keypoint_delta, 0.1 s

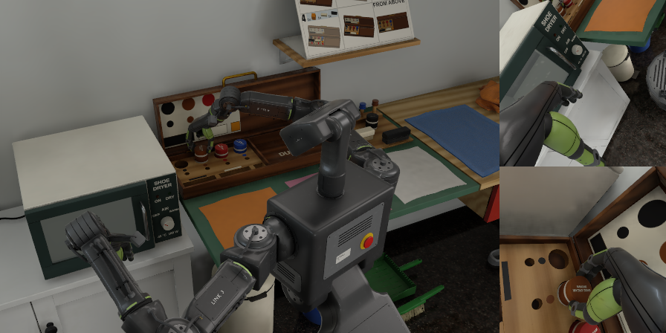R -168 985 1542, 0 100 0, -94 1 33, 36, tips 16 21 124, 24 72 125, 6 72 126, -10 43 56, -22 42 51. L -310 934 921, 0 100 -9, -11 -9 -99, 96, tips 15 12 123, 21 -106 124, 4 -106 125, -13 -107 122, -28 -104 102. Base. Camera 1056, 0 57 82, 100 0 0

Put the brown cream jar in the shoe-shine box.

R500505500486501505513501495t500522494i499489498m500490497r500500500l500500500 L500500500500500500500500500 B500500500
